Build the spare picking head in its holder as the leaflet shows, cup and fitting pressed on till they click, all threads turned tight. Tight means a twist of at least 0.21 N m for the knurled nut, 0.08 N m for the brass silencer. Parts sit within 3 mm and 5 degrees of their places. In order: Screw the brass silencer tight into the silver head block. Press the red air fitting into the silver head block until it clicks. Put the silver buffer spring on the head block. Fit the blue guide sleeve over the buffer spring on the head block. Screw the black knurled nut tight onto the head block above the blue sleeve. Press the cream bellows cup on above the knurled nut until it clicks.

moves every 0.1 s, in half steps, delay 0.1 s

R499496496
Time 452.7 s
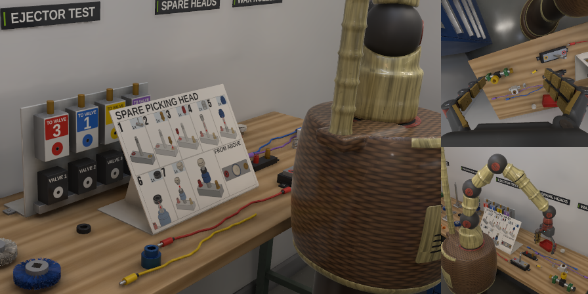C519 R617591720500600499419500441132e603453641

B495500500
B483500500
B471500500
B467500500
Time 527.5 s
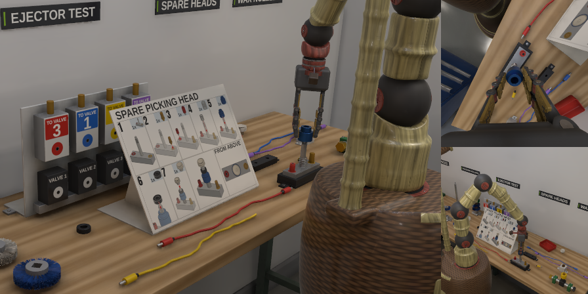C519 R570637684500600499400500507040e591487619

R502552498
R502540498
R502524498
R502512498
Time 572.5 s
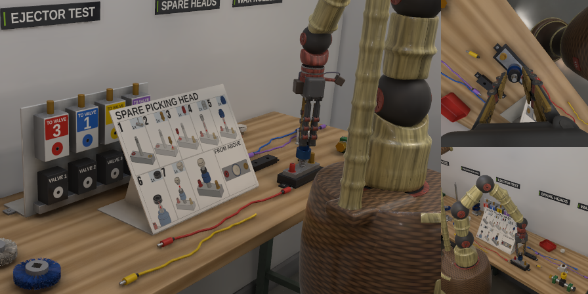C519 R570641683500600500517500401038e590489622

R500498498500502500483
hold
R502498500500506500500
R502496500500512500500
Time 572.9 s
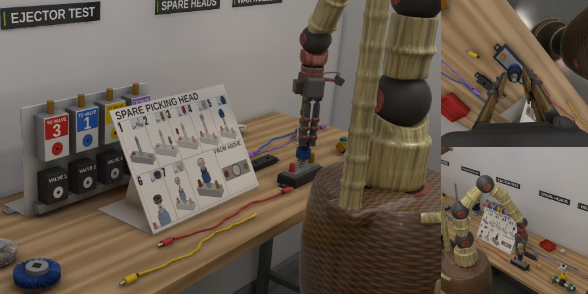C519 R570641683501600499516499401038e590489622

R502496498500524500500
R502496498500558500500
R502496498500592500500
R502496498500606502500
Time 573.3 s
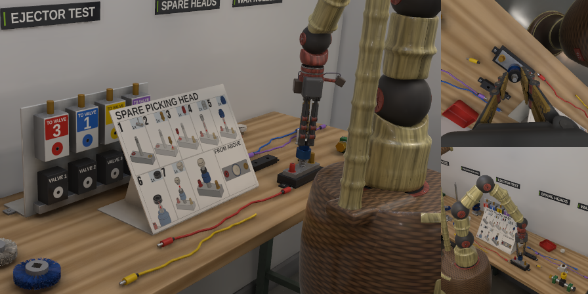C519 R570641683501600499484499401030e590489622

R502496498500610502500
R502496498500610500500
R502496498500610500500
R502496498500610500500
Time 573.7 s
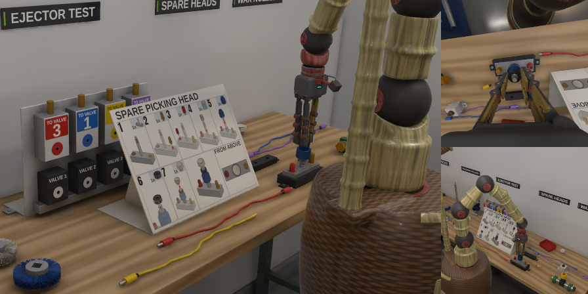C519 R570641683500600499418500443030e590489622

R502496498500610502500
R502496498500610502500
R502496498500610502500
R502498498500612502500
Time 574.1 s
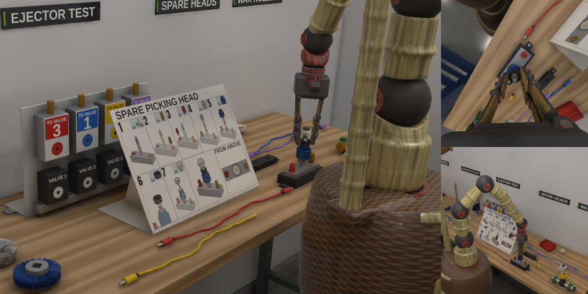C519 R570641683500600500401500511030e590489622

R502498498500612502500
R502498498500610502500
R502498498500610502500
R502498498500612502500
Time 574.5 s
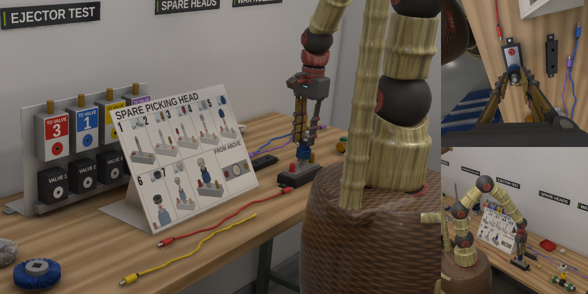C519 R570641683500600500440500580030e590489621

R502498498500606500500
R502498498500578500500
R502498498500544500500
R502498498500528500500
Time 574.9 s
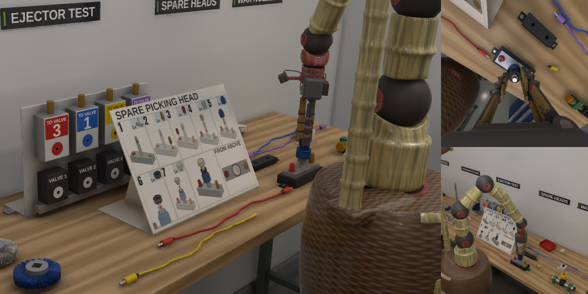C519 R570641683500600500506500600030e590489621

R502498498500524500500
R502498498500524500500
R504498497500526500500
R504498497500522500500
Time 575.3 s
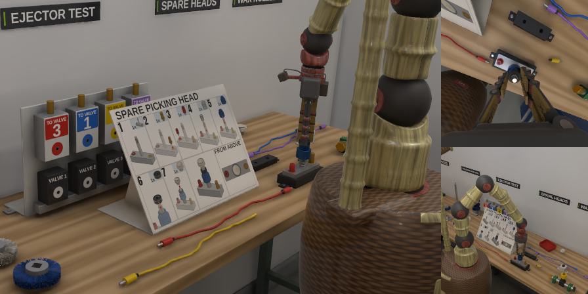C519 R570641683500600501526500597030e590489621

R502496498500514500500
R502496498500512500500
R500496498500512500500
R502496498500512500500
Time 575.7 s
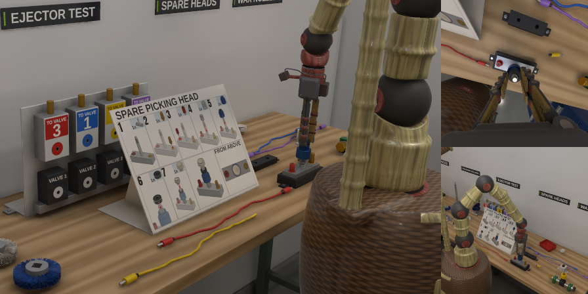C519 R570641683500600500536500593030e590489621

R502496498500512500500
hold
R502496498500506500500
hold
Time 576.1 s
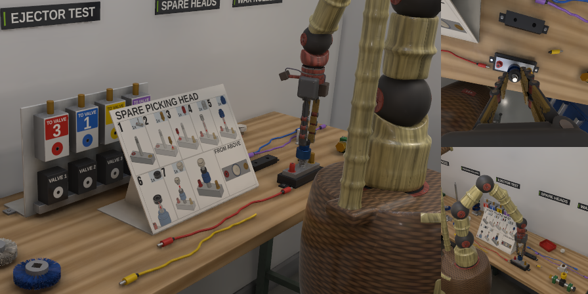C519 R570641683500600500541500591030e590489621

hold
R502496498500502500527
hold
hold
hold
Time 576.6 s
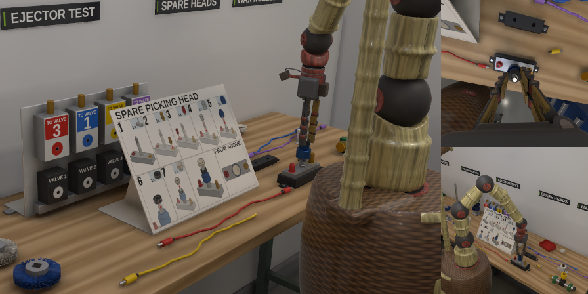C519 R570641683500600500542500591030e590489621

hold
hold
R500498500
hold
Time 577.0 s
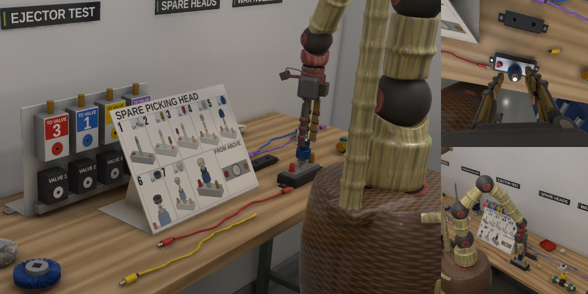C519 R570641683500600500542500591057e590489621

R502494498
R502480498
R502464498
R500456502
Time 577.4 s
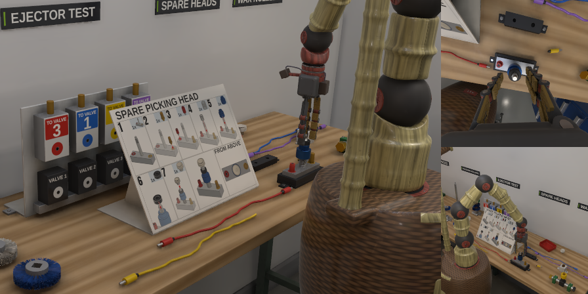C519 R570638683500600500542500591057e591488620

R497460508
R487478532
R478496556
R469510577
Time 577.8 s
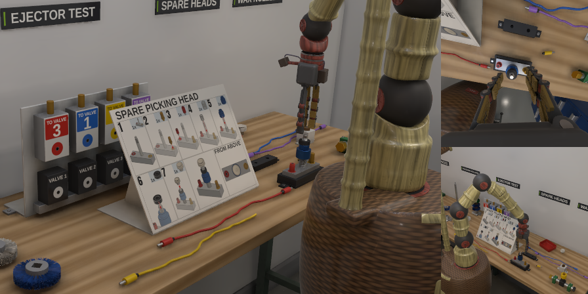C519 R567632690500600500542500591057e590487621

R465516590500498500500
R461520593502492502500
R461522593502482502500
R463522592502468502500
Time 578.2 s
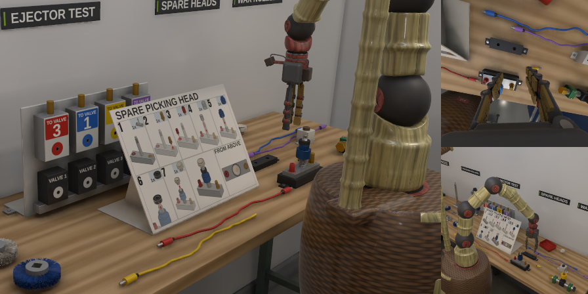C519 R559637710500600500536500593057e584496638

R463522594502454502500
R461522595502446500500
R461524595502442500500
R459524595504440501500
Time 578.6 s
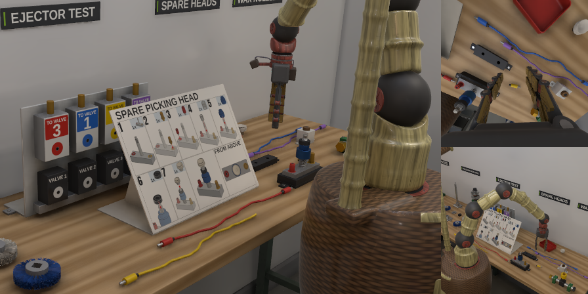C519 R551642728500600499505501600057e579504650

R461522595502438502500
R461520595502438502500
R461522595502438502500
R461524593504438501500
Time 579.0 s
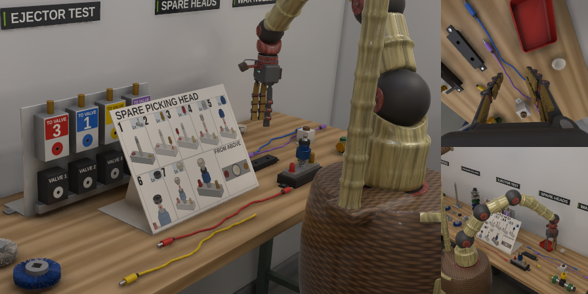C519 R543648749500600499461501592057e574519664

R461524593504438501500
R462522586502440500500
R467520578502444500500
R474518558504448501500
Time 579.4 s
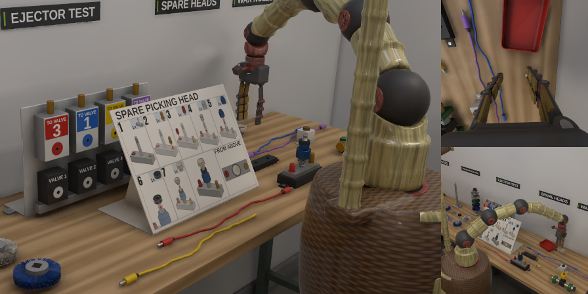C519 R534654771500600498422501562057e567543680

R483514539504454501500
R491506520502472502500
R495502507
R500500500
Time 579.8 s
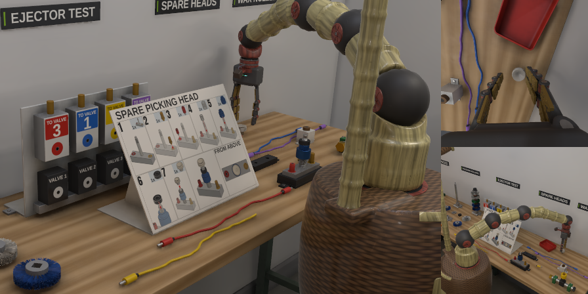C519 R531657777499600499410500544057e566552684

R500498498502500500500
hold
hold
hold
